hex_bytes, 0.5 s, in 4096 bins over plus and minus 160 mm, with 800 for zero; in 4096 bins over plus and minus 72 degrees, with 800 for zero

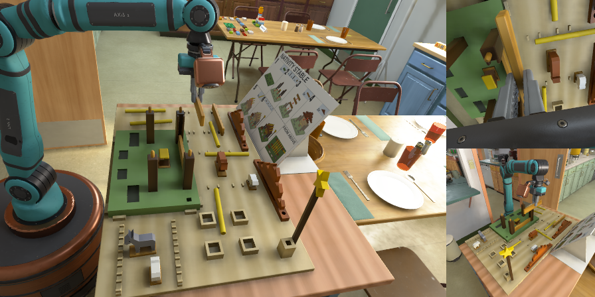R -22 400 760, 3 99 -13, 98 0 22, 9. Base. Camera 1530, 8 60 80, 99 -14 0

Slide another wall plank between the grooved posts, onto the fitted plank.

607697982800800800FFF800800800
